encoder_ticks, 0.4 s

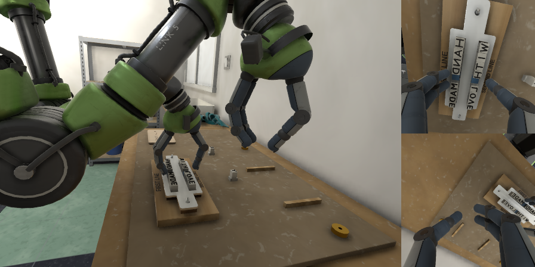R joints -7 23 119 -34 -112 -147, 550 -222 1000, 0 0 -100, -67 74 0, 21, tips 0 -19 145, 12 19 146, -12 18 146. L joints -38 8 114 -25 -90 -145, 469 -20 868, 0 -1 -100, 100 7 0, 65, tips 0 41 145, 12 -41 147, -12 -41 147. Torso joints 569. Base. Camera 379 -472 1080, 28 92 -27, 96 -27 7
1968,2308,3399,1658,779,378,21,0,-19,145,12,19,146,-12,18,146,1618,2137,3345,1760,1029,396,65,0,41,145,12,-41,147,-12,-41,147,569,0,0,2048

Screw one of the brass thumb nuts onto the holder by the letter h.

1968,2308,3399,1658,779,378,21,0,-19,145,12,19,146,-12,18,146,1668,2260,3218,1564,829,736,43,0,29,145,12,-30,146,-12,-30,146,569,0,0,2048
